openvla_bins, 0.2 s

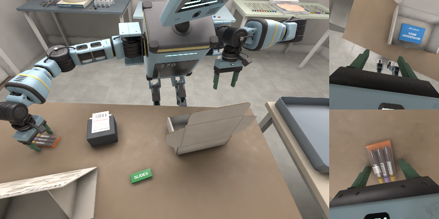R -563 144 719, -3 65 76, -10 75 -65, 82. L 280 -114 724, 3 82 57, -98 15 -16, 80. Base. Camera 667, 3 -65 -76

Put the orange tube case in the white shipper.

128 128 128 129 129 130 152 128 128 128 128 128 128 186 128 128 128
